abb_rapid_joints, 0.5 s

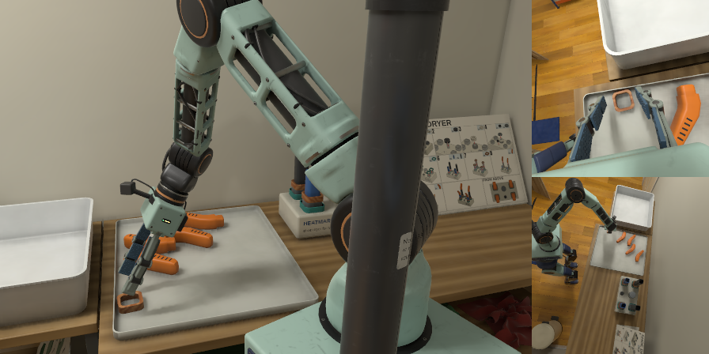R joints -23 42 -21 111 -108 -44 51, 516 186 78, 11 49 -87, 98 -22 0, 66. Torso joints 418. Base. Camera -317 415 608, 77 -52 -35, -56 -83 1
MoveAbsJ [-23.1,41.8,-20.9,110.6,-108.0,-44.1,50.5], vmax, fine, tool0;
g_MoveTo 65.7;
Set_torso [418.4];
Set_base [0.0,0.0,0.0];

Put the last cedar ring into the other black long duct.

MoveAbsJ [-21.2,46.3,-18.5,110.0,-103.5,-42.1,45.2], vmax, fine, tool0;
Set_base [-0.1,0.2,0.0];
